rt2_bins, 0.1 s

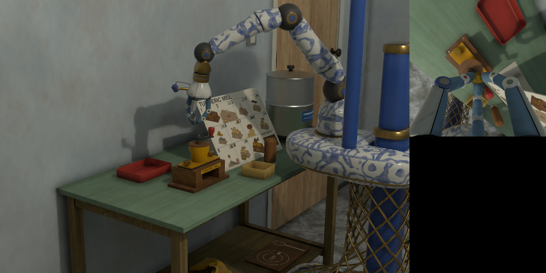R 447 376 237, 15 3 -99, 33 -94 2, 13, tips 0 -15 146, 14 8 146, -10 6 146. Base. Camera -855 2074 750, 57 -78 -26, -80 -60 0

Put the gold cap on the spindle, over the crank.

0 122 126 122 125 129 128 255 128 128 128 128 128 128 128 128 128 128 128 128
